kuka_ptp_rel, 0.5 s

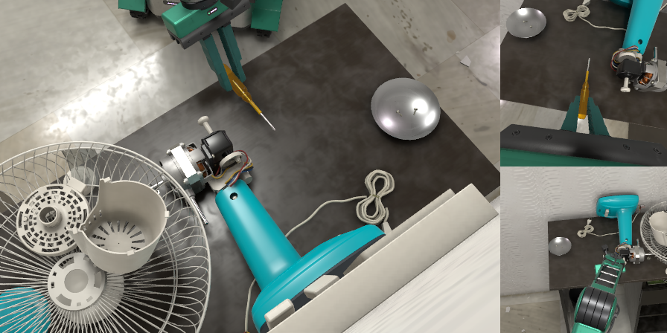R joints -12 38 12 94 -4 26 -25, 933 252 36, 28 30 -91, 74 -68 0, 18. Camera 1404 372 901, -34 -6 -94, -17 98 0

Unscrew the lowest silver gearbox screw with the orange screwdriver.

PTP_REL {A1 6.08, A2 -2.24, A3 -2.04, A4 4.74, A5 -2.68, A6 -2.37, A7 -0.40}
GRIP(0.0)
